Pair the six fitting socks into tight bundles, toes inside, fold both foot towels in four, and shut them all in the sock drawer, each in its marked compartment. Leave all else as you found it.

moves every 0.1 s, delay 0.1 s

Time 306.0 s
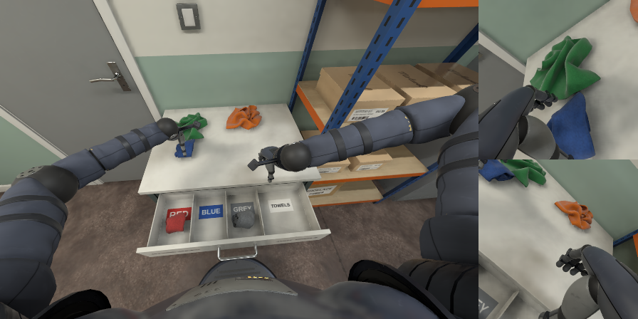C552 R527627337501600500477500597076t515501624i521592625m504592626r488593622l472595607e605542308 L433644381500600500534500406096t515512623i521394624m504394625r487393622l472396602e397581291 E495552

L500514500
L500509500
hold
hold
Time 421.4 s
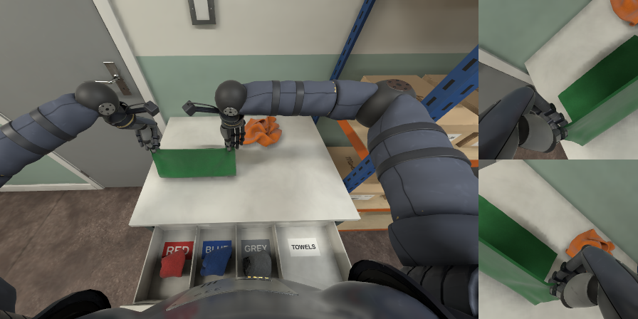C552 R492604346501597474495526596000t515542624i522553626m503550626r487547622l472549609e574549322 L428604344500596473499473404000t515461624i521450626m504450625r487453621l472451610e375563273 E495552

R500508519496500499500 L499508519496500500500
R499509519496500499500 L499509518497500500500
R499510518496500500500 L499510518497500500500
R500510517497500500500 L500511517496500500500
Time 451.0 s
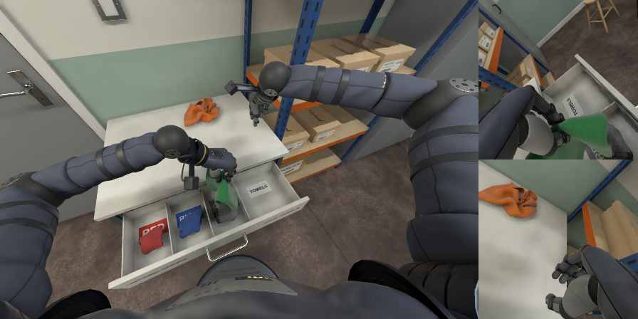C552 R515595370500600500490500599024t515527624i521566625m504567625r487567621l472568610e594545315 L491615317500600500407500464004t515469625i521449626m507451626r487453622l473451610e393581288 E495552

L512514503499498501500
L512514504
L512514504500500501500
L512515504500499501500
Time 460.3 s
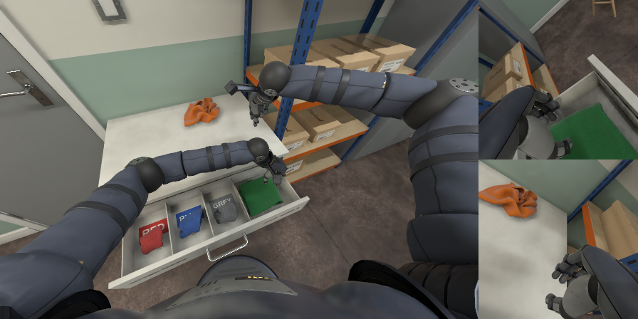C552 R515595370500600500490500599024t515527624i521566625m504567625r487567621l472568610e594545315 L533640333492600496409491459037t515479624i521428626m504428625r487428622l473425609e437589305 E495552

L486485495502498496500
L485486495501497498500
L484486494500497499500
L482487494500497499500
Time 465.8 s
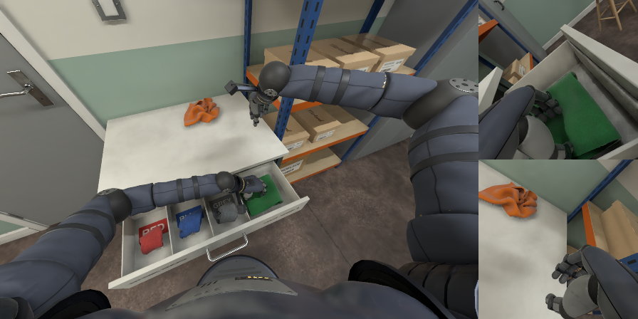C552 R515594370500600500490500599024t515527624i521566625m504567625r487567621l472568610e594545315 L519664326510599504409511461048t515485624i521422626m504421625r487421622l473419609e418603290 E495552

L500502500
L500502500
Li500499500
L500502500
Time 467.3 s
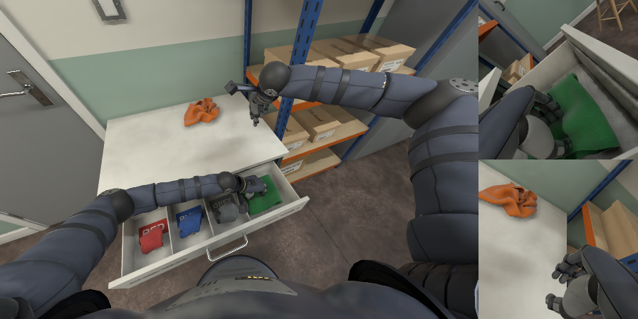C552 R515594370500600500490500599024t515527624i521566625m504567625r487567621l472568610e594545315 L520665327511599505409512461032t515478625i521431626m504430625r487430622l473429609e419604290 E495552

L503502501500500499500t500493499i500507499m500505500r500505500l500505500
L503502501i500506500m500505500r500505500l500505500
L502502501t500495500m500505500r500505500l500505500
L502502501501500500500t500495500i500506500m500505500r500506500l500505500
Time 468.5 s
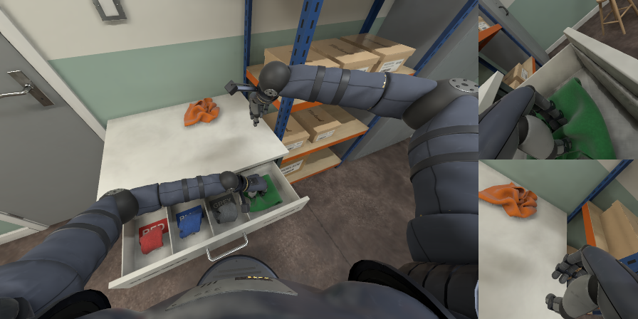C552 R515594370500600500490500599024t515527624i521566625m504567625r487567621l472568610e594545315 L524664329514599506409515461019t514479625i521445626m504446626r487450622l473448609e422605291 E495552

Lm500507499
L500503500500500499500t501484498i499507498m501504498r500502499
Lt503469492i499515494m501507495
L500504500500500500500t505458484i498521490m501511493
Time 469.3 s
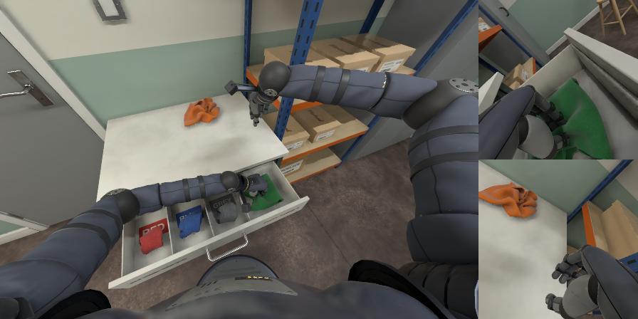C552 R515594370500600500490500599024t515527624i521566625m504567625r487567621l472568610e594545315 L524664329515599507409516462009t515472624i521448626m506448626r487452622l473451609e422605290 E495552

hold
Li496523489m499514493
Lt505459482i496524489m502515493
hold
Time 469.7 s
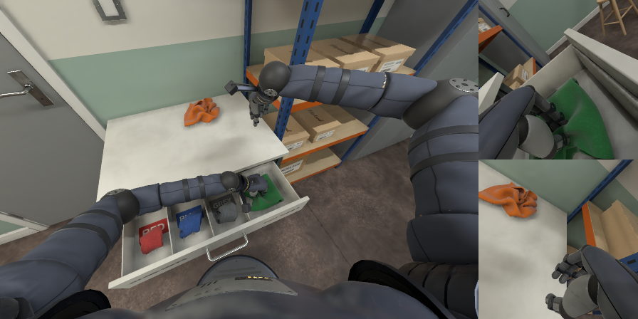C552 R515594370500600500490500599024t515527624i521566625m504567625r487567621l472568610e594545315 L524664329515599507409516462008t515472625i522449626m505449627r487452622l473451609e422605290 E495552

hold
Lt505457481
hold
L499503500
L499500500499500501500
L500496500499500502500
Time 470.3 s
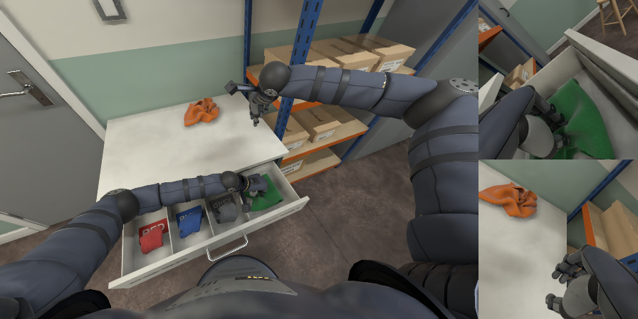C552 R515594370500600500490500599024t515527624i521566625m504567625r487567621l472568610e594545315 L524664329514599506409516462008t515472625i522450626m504450627r487452622l473451609e422604291 E495552

L501493500499500503500
L501490501498500503500
L502489501498500503500
L503489501499500503500
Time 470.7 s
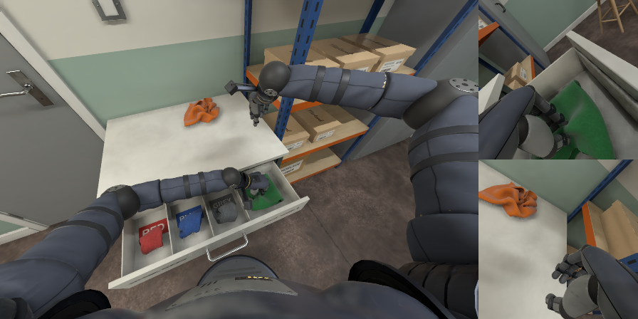C552 R515594370500600500490500599024t515527624i521566625m504567625r487567621l472568610e594545315 L525660329510599504408511461008t515472625i522450626m504450627r487452622l473451609e423602293 E495552

L504489502499500503500t505456481
L505490502498500503500
L505491502499500503500
L505493502499500502500
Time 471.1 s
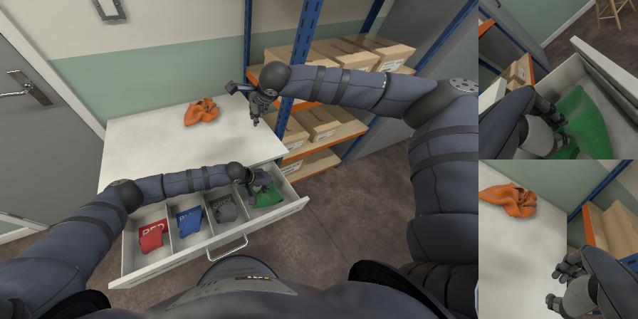C552 R515594370500600500490500599024t515527624i521566625m504567625r487567621l472568610e594545315 L526656330506600502408506461008t515472625i522450626m503449627r487452622l473451609e426600296 E495552

L503496501
hold
hold
hold
L499504499501500500500
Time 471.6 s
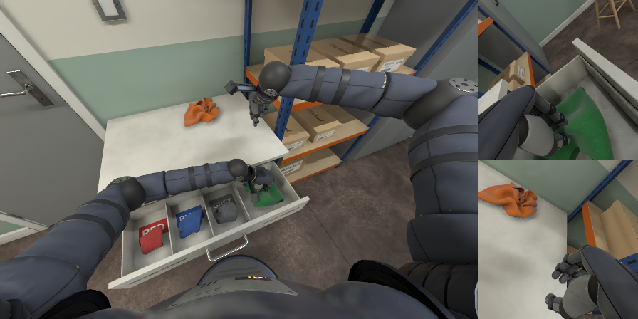C552 R515594370500600500490500599024t515527624i521566625m504567625r487567621l472568610e594545315 L527655330505600502408505461008t515472625i522450626m503449627r487452622l473451609e427599296 E495552

L498507498501500499500
L497509498501500497500
L496510498502500497500
L495511499502500497500
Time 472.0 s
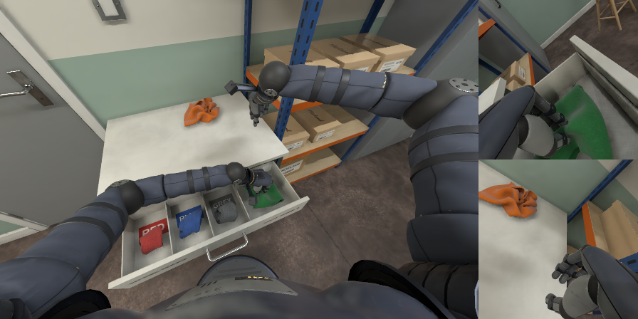C552 R515594370500600500490500599024t515527624i521566625m504567625r487567621l472568610e594545315 L526659329508600504408509461008t515472625i522449626m503449627r487452622l473451609e425601294 E495552

L496511498501500497500
L497510498501499497500
L497508499501499498500
L498505499501500499500
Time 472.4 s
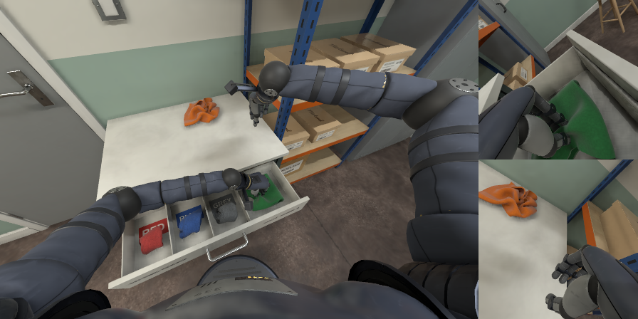C552 R515594370500600500490500599024t515527624i521566625m504567625r487567621l472568610e594545315 L525663329512599505409513461008t515472625i522449626m503449627r487452622l473451609e423604291 E495552

L499502500
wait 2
L499501500t504461483i497519491m501511493r500498500l499497501
L498501500t502480493i499501499m500493499r499486502l497488502
L497501499t501505499i500479502m501479499r499476501l498476501
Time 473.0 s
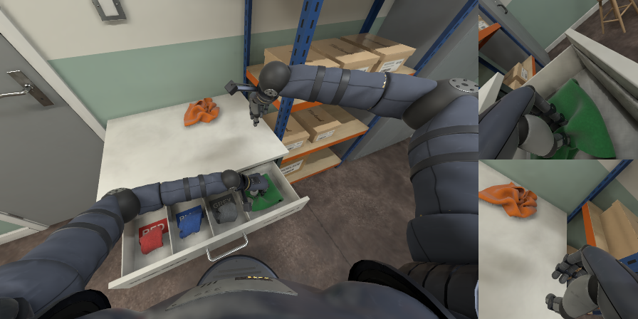C552 R515594370500600500490500599024t515527624i521566625m504567625r487567621l472568610e594545315 L524663329512599506409514461008t514471625i521448626m502449627r487450622l472449610e422604291 E495552

L497501499t501515500i500474499m501476499r500474499l500476500
L498501498499500501500t500520500i499477497m502480498r501483499
L498501498t500516499i499484496m502486498r501491499l501491499
L498500499t500510499i499495499m501495499l501494499
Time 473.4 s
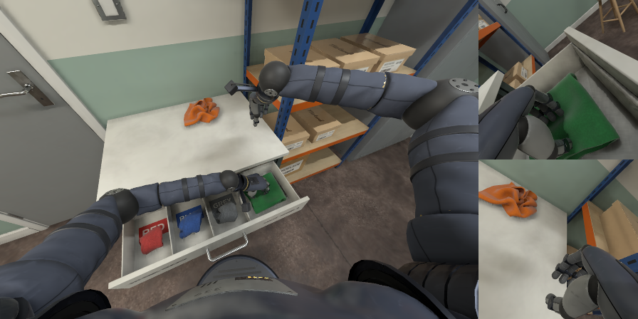C552 R515594370500600500490500599024t515527624i521566625m504567625r487567621l472568610e594545315 L523664328511599505409513461049t515485625i521421625m504422625r487422622l471423610e421604290 E495552

L498500499t500504499i500501500m499500500l501496499
L498500499t500497500i500504501
L497501499t500488500r500503500l500502500
L497502499500500501500t501479499i500507500m501503500
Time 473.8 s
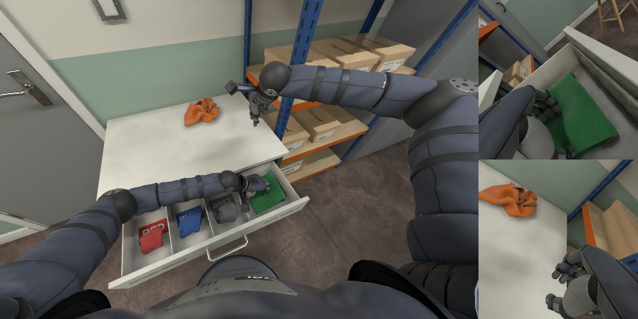C552 R515594370500600500490500599024t515527624i521566625m504567625r487567621l472568610e594545315 L522664328511599505409513461054t515489624i521420625m503420625r487420622l472419609e420604290 E495552

L497502499t502475496i500511499m501505499r500503500l500503500
L497502499t501485497i500509499m500506499r500504500l500504500
L497503499t500496500m500505500r500506500l500506500
L497503498499500501500t499503501i500502500m500504500r500507500l500507500
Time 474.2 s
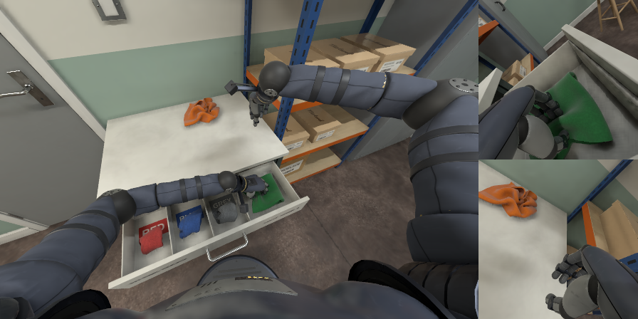C552 R515594370500600500490500599024t515527624i521566625m504567625r487567621l472568610e594545315 L521665327511599505409512461024t516466621i521429624m504425624r487425622l472423610e419604289 E495552

Lt499505502i500501501
L497502499t499505502m500502501r500504500l500503500
L497503499l500502500
L497502498r500503500l500503500
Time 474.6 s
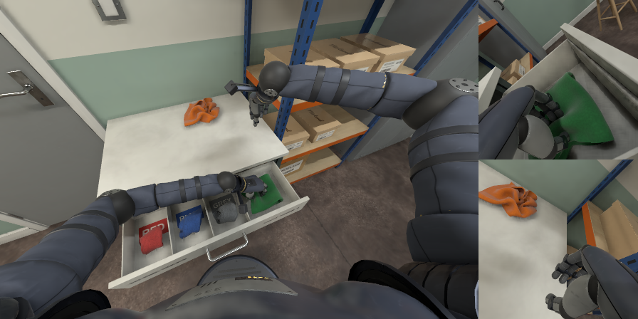C552 R515594370500600500490500599024t515527624i521566625m504567625r487567621l472568610e594545315 L520665327510599505409511461028t515471624i521430625m504427625r487431622l472429610e419604289 E495552

Lt500501500m500502500
Lr500503500
Lt500501500l500501500
hold
Lt500501500
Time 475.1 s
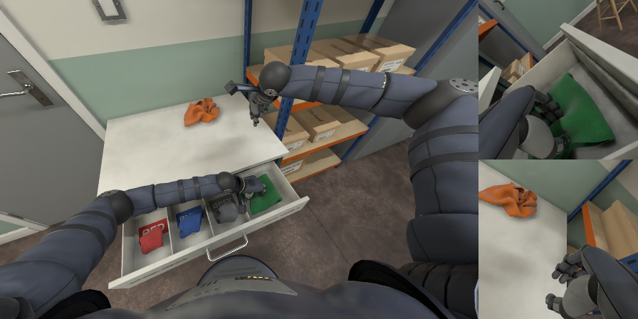C552 R515594370500600500490500599024t515527624i521566625m504567625r487567621l472568610e594545315 L519665327510599505409511461029t515473624i521430625m504429625r487434622l473432610e418604289 E495552

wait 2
L499500500t500501501r500500499
L498497499t500503501i500499500r500497499l500497500
L497495499500500501500t500504500m500499500r500495500l500495500
L497494499t500504500m500499500r500495500l500494500
L498493499
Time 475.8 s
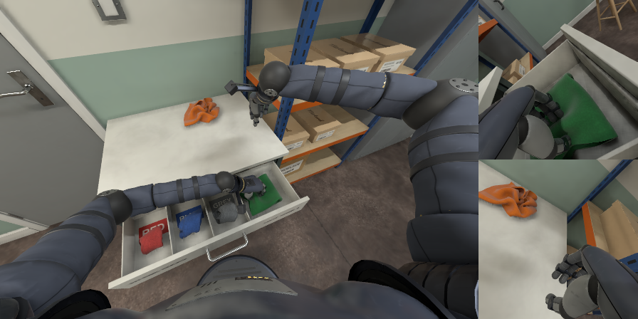C552 R515594370500600500490500599024t515527624i521566625m504567625r487567621l472568610e594545315 L518663326509599505409510461033t515476624i521429625m504428625r487430622l473429610e417604289 E495552

L498492499m500501500
L498492500
L498494500
hold
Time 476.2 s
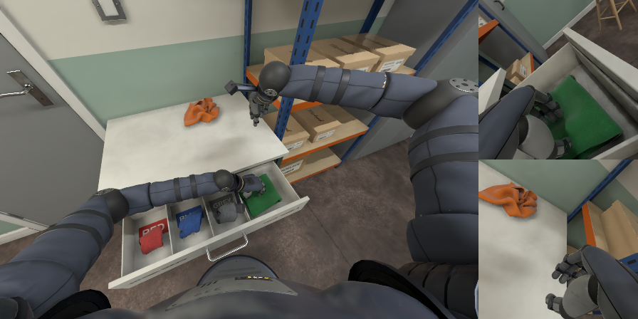C552 R515594370500600500490500599024t515527624i521566625m504567625r487567621l472568610e594545315 L517660326509599505409510461034t515478624i521429625m504429625r487428622l473426610e416602290 E495552

L500499499499500501500
hold
hold
hold
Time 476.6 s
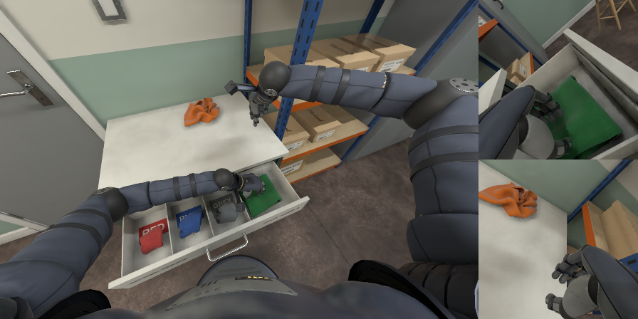C552 R515594370500600500490500599024t515527624i521566625m504567625r487567621l472568610e594545315 L517660326508600504408509461034t515478624i521429625m504429625r487428622l473426610e416602290 E495552

L499502500500500499500
L498504499
L498505499501500499500
L498505499501501498500
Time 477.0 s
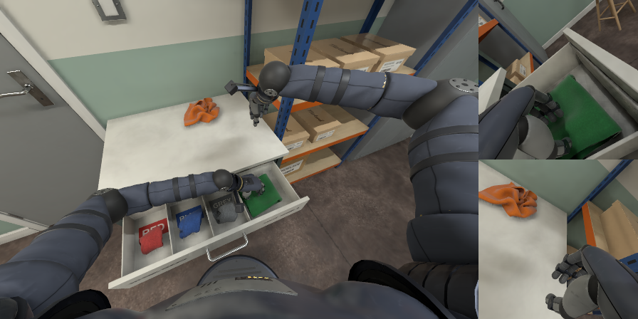C552 R515594370500600500490500599024t515527624i521566625m504567625r487567621l472568610e594545315 L517661325510599504409511461034t515478624i521429625m504429625r487428622l473426610e415603289 E495552

L498505499
L498506498500500499500
L498506498
L498505499501500499500
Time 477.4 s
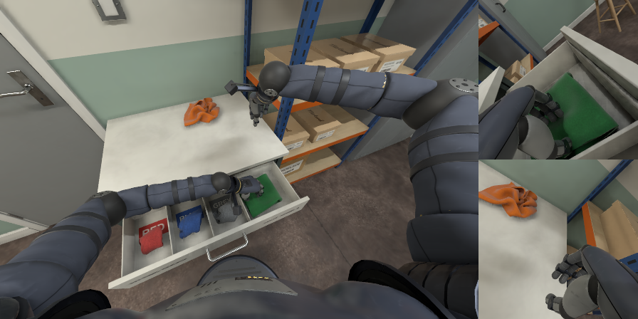C552 R515594370500600500490500599024t515527624i521566625m504567625r487567621l472568610e594545315 L516664325512599505409512461034t515478624i521429625m504429625r487428622l473426610e414604288 E495552

hold
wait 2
L500501500
L500502500i501500500m500499500
L500503500
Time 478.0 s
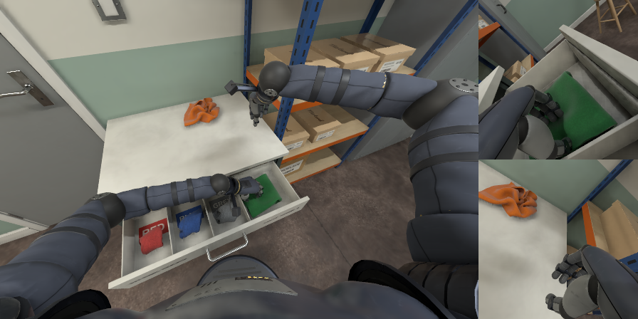C552 R515594370500600500490500599024t515527624i521566625m504567625r487567621l472568610e594545315 L516664325512599505409513462034t515478624i521429625m504429625r487428622l473426610e414604287 E495552

hold
L500502500
hold
L500503500
hold
Lt499500500
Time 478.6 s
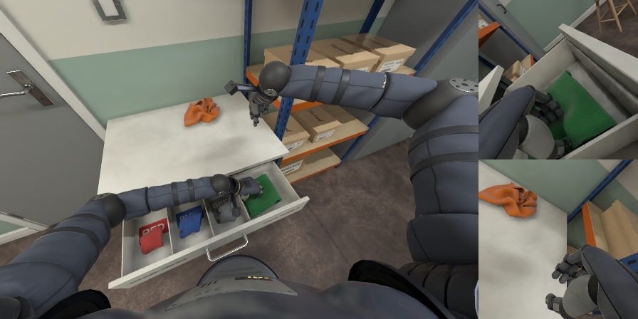C552 R515594370500600500490500599024t515527624i521566625m504567625r487567621l472568610e594545315 L516665325512599506409513462034t515477624i521429625m504429625r487428621l473426610e414604287 E495552

hold
Li499500500
hold
Lt500501500
L500503500i500500501
Lm500500501
hold
L500503500
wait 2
Lt500501501i501499499
L500504500
Lm500499500
L500504500499500500500i500499500
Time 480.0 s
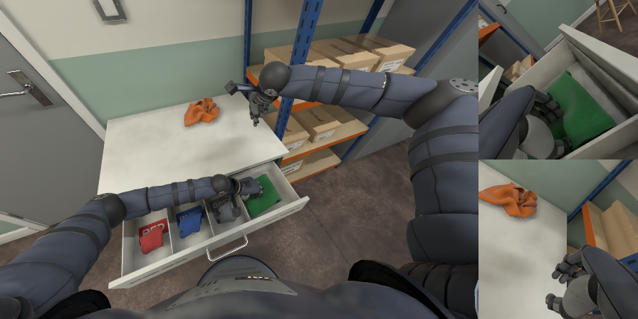C552 R515594370500600500490500599024t515527624i521566625m504567625r487567621l472568610e594545315 L516665325512599506409514462034t515478625i521429625m504429625r487429621l473426610e415605287 E495552

hold
hold
L500503500500500500500t500494500i500503501m500504500r500505500l500504500
L501503500m500505500
L502503501500500499500t500494500i500504500m500505500r500505500l500504500
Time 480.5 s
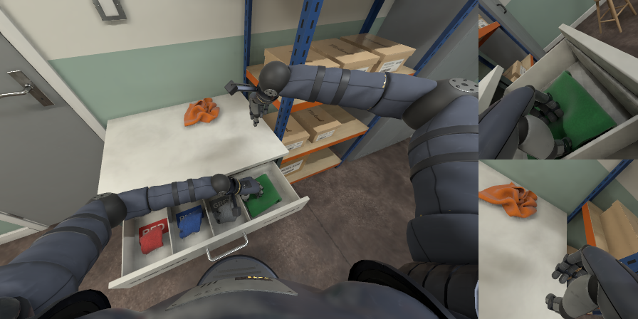C552 R515594370500600500490500599024t515527624i521566625m504567625r487567621l472568610e594545315 L516665325513599505409514462030t515475625i521430626m504431625r487431622l473428610e415605287 E495552

L502503501t500494500i500507500m500505500r500505500l500505500
L502503501500500499500m500505500r500505500l500505500
L502503501500500499500t500493500i500506500m500505500r500505500l500506500
L502503501500500499500t500492499i500508499m500506500r500505500l500506500
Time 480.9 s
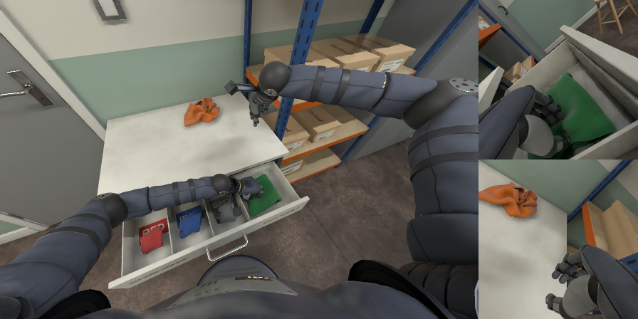C552 R515594370500600500490500599024t515527624i521566625m504567625r487567621l472568610e594545315 L517665326514599506409515462021t515471625i521436626m504436626r487437622l473434610e415605287 E495552

L503503501500500499500t501496499i500508499m500506500r500505500l500506500
Lt501498499i500508499m500506499r500505500l500506500
L502503501500499499500i500507499m500506499r500506500l500506500
L502504501i500507499m500506499r500506500l500506499
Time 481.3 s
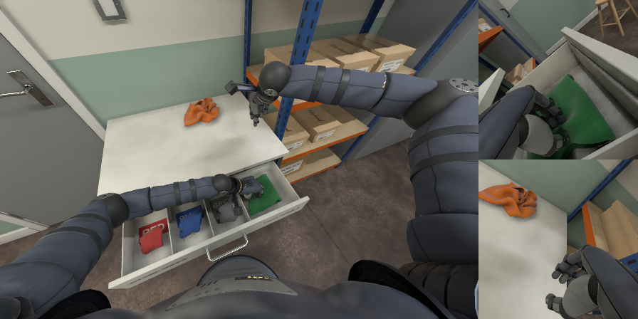C552 R515594370500600500490500599024t515527624i521566625m504567625r487567621l472568610e594545315 L519665326516599506409517462014t514471625i521442626m504441626r487443622l473442610e416605287 E495552

L502503501501500499500i500507499m500505500r500506500l500506499
L502503501i500507499m500505500r500506499l500506500
Li499507499m500506500r500506499
Li499507499m500506500
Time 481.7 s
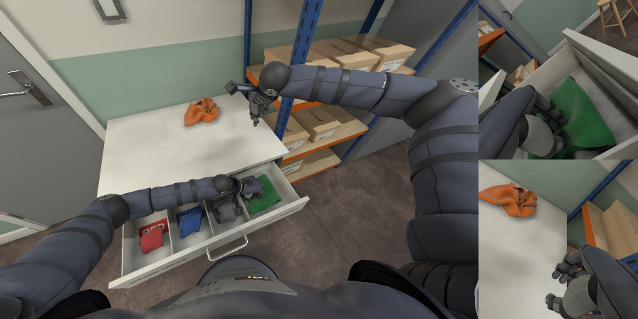C552 R515594370500600500490500599024t515527624i521566625m504567625r487567621l472568610e594545315 L520665327517598508409519462011t514474626i522448626m504447626r487450622l472450610e416606287 E495552

Lm500506499
Lt502480495i499507497m500504497
Lt504466489i498513494m501507495
Lt506455481i498519491m501510494
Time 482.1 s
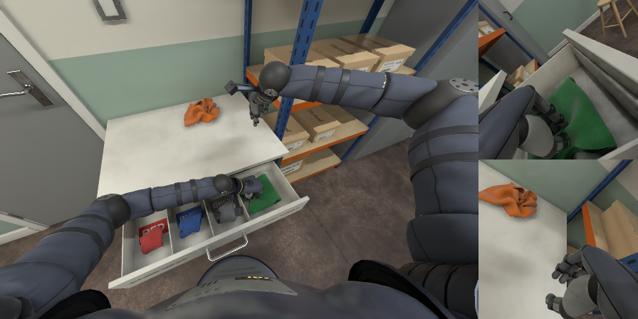C552 R515594370500600500490500599024t515527624i521566625m504567625r487567621l472568610e594545315 L520665327517598508409519462008t513473626i520452625m504449626r487452622l473451609e416606287 E495552

Lt507456480i499519490m501511494
Lt507456480
Li498521490
hold
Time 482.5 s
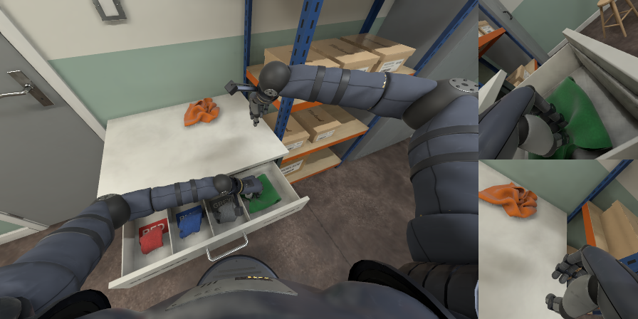C552 R515594370500600500490500599024t515527624i521566625m504567625r487567621l472568610e594545315 L520665327517598508409519462005t514470625i522450625m503450625r487452622l473451609e416606287 E495552

L500502499m502512494
L500500499499500501500t506457480
L501497500498500502500
L501494500498500503500
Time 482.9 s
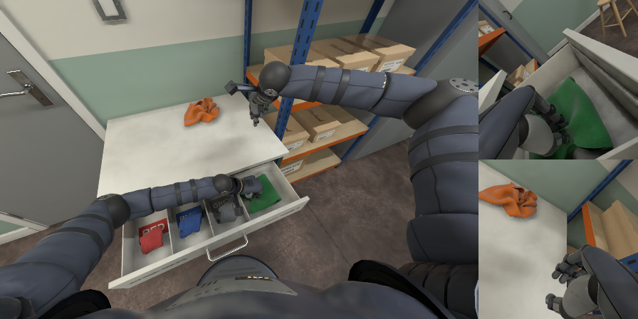C552 R515594370500600500490500599024t515527624i521566625m504567625r487567621l472568610e594545315 L520664327516598507409518462004t514469625i521451625m505450626r487452622l473451609e417605288 E495552

L502491500499499503500i497522489m500513494
L503490501499499503500
L503491501498500503500
L504491502498500503500t506456480
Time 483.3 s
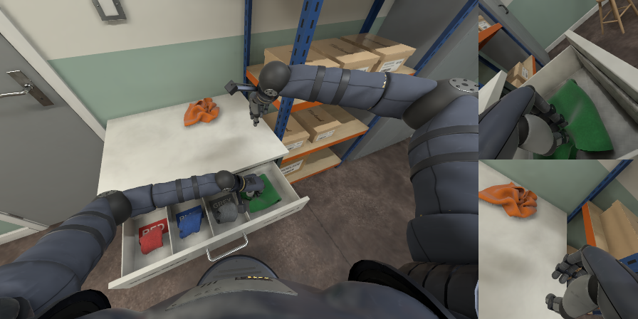C552 R515594370500600500490500599024t515527624i521566625m504567625r487567621l472568610e594545315 L520661327512599505409513461003t513469625i521451625m502451626r487453621l473451609e418603290 E495552

L505492502499500503500
L506492502499500503500
L506493503499500503500t507456479
L507494503499500503500
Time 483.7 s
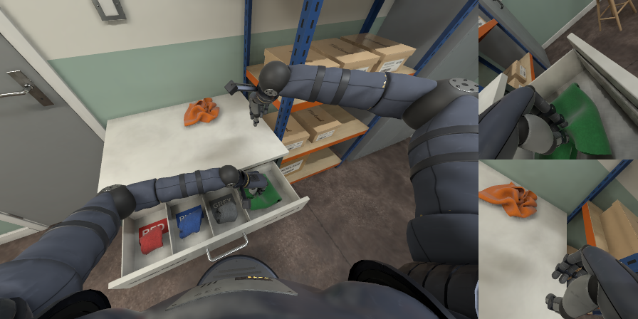C552 R515594370500600500490500599024t515527624i521566625m504567625r487567621l472568610e594545315 L522657328507600503408508461003t513469626i521451625m502451626r487453621l473451609e422601293 E495552

L506496502499500502500
L503498501
hold
hold
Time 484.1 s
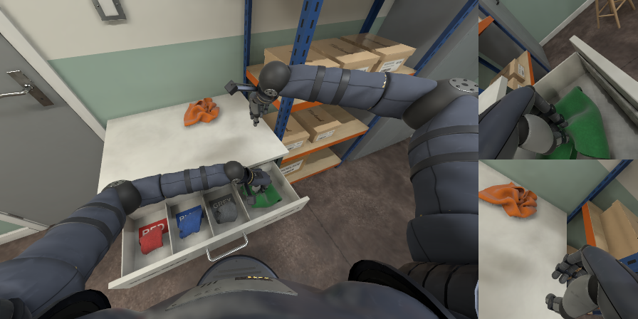C552 R515594370500600500490500599024t515527624i521566625m504567625r487567621l472568610e594545315 L524656328505600502408505461003t513469626i521451625m502451626r487453621l473451609e424600294 E495552

hold
L502497501499500501500
L504494502499500502500
L505492502499500503500
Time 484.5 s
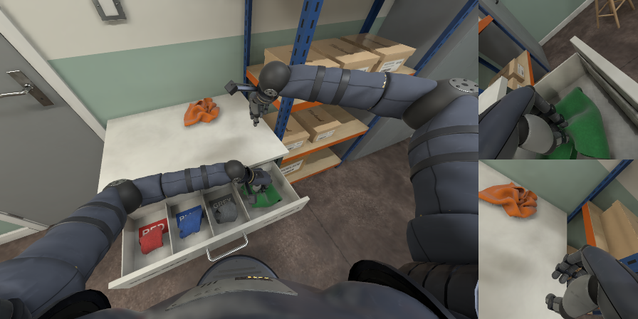C552 R515594370500600500490500599024t515527624i521566625m504567625r487567621l472568610e594545315 L525654329504600501408504461003t513469626i521451625m502451626r487453621l473451609e425599296 E495552

L505492502499500504500
L507492503499501504500
L507492503499501504500
L507492503498500504500
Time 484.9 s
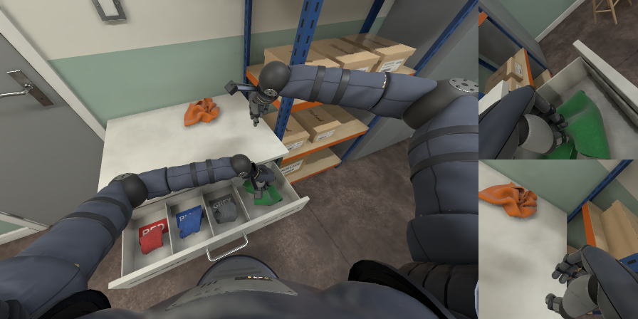C552 R515594370500600500490500599024t515527624i521566625m504567625r487567621l472568610e594545315 L528651330498600499408497461003t513469626i521451625m502451626r487453621l473451609e430597299 E495552

L508492503498500504500
L509493503499500504500
L509494504498500505500
L509494504498500505500
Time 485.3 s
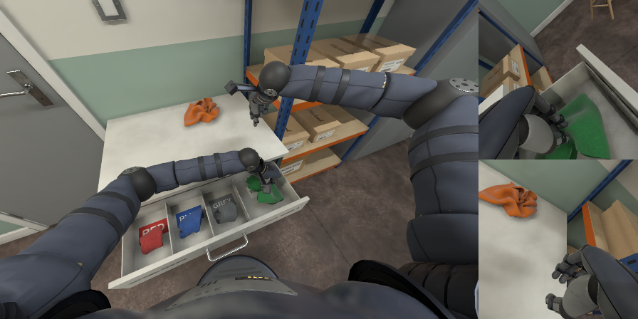C552 R515594370500600500490500599024t515527624i521566625m504567625r487567621l472568610e594545315 L531648331491600496408490461003t513469626i521451625m502451626r487453621l473451609e436593302 E495552

L509494504498500505500
L509495504498500505500
L509496504499500504500
L509497503499500504500
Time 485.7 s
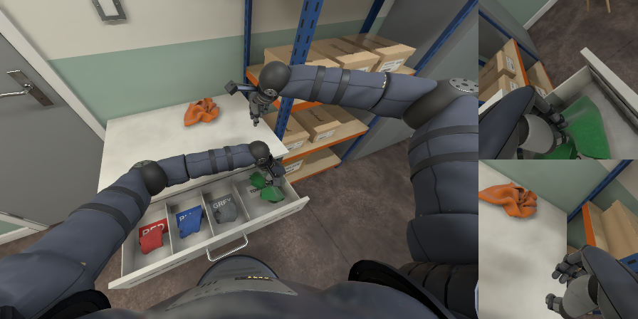C552 R515594370500600500490500599024t515527624i521566625m504567625r487567621l472568610e594545315 L535646333484598493409482462003t514469626i521451625m502451626r487453621l473451609e444590304 E495552

L507497502499500504500
L504498501
hold
hold
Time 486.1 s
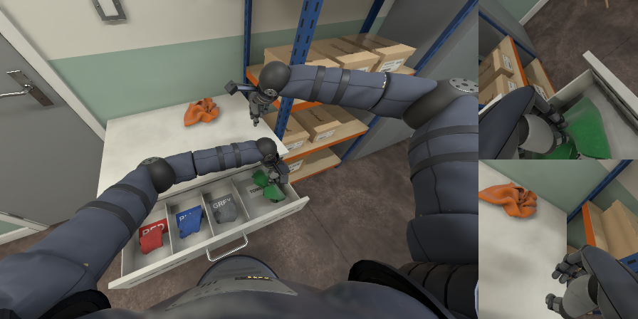C552 R515594370500600500490500599024t515527624i521566625m504567625r487567621l472568610e593545315 L536645334481598492410479462003t514469626i521451625m502451626r487453621l473451609e448589305 E495552

hold
hold
hold
L497501498500500499500
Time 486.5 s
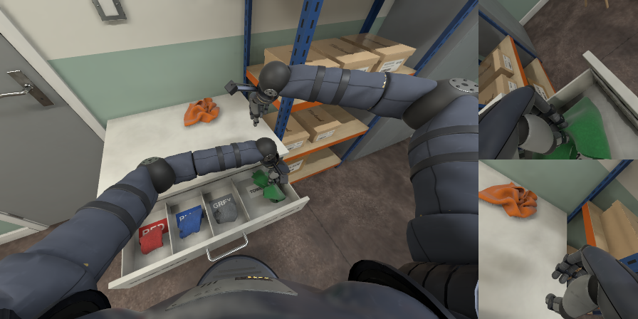C552 R515594370500600500490500599024t515527624i521566625m504567625r487567621l472568610e594545315 L536645334481598492410480462003t514469626i521451625m502451626r487453621l473451609e448589305 E495552

L493502497500500497500
L491503496501499496500
L491504496502499496500
L491505496502500496500e483503497
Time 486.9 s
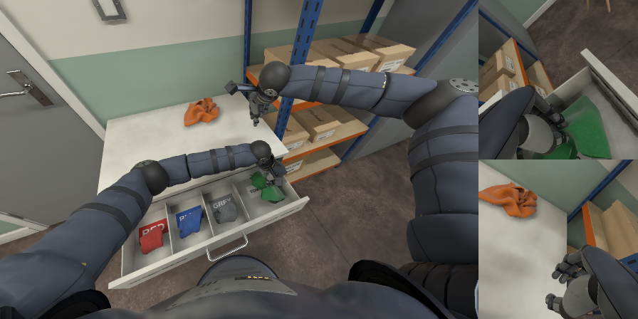C552 R515594370500600500490500599024t515527624i521566625m504567625r487567621l472568610e594545315 L533647332486599494409485461003t513469626i521451625m502451626r487453621l473451609e442591303 E495552

L491505495501500496500
L490505495501500496500
L490507495502500496500
L490507496502500495500
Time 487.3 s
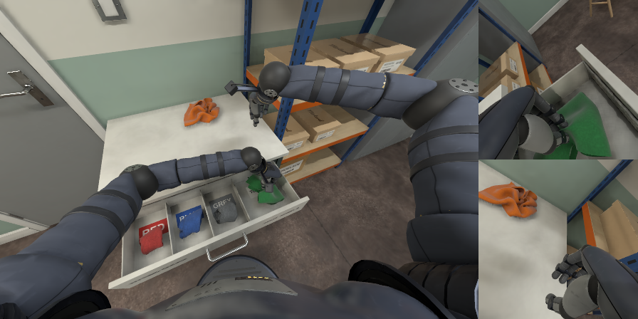C552 R515595370500600500490500599024t515527624i521566625m504567625r487567621l472568610e594545315 L529649330492600497408492461003t513469626i521451625m502451626r487453621l473451609e434594301 E495552

L490507495501500495500
L490508495502500496500
L491509495502500496500
L491509496501500496500
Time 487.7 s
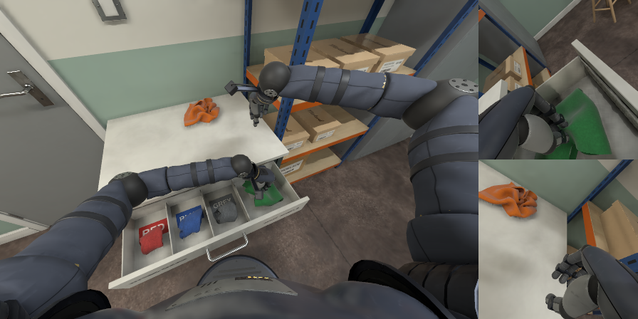C552 R515595370500600500490500599024t515527624i521566625m504567625r487567621l472568610e594545315 L526653328499600499408499461003t513469626i521451625m502451626r487453621l473451609e427598297 E495552

L491509496501500496500
L493510496502500495500
L494510497502500496500
L495510497502500497500
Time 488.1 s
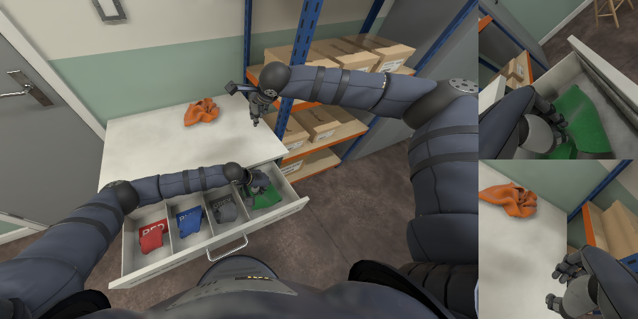C552 R515595370500600500490500599024t515527624i521566625m504567625r487567621l472568610e594545315 L523657327506600502408506461003t513468626i521450625m502451626r487453621l473451609e422601293 E495552

L496510498501500497500
L497510499501500497500
L497510499501500497500
L498510499501500498500
